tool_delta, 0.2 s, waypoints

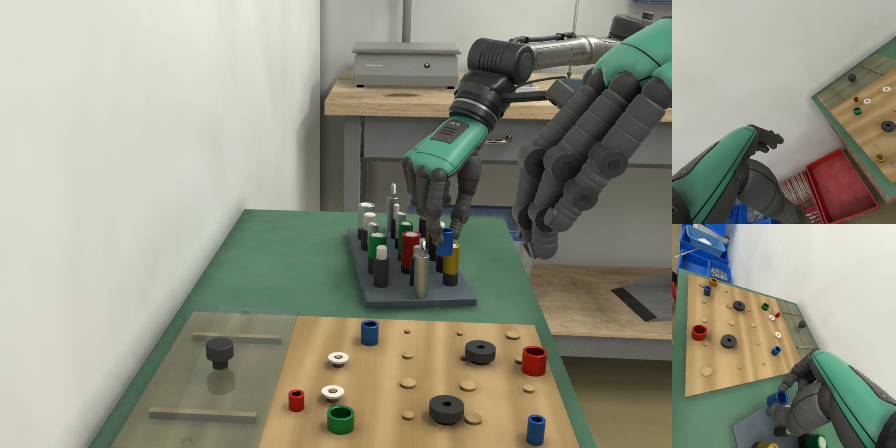R 133 302 899, -1 100 0, -75 0 -66, 7, tips 15 30 124, 16 59 125, 7 45 63, -10 42 56, -22 42 51. L 168 132 405, 0 100 -1, 100 0 -2, 96, tips 15 12 123, 21 -106 124, 4 -106 125, -13 -107 122, -28 -104 102. Base. Camera 1227, 0 31 95, 100 -1 0

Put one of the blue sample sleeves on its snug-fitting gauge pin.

R466461493501499502493t501515495i502487495m500500500r500500500l500500500 L500500500 B500500500
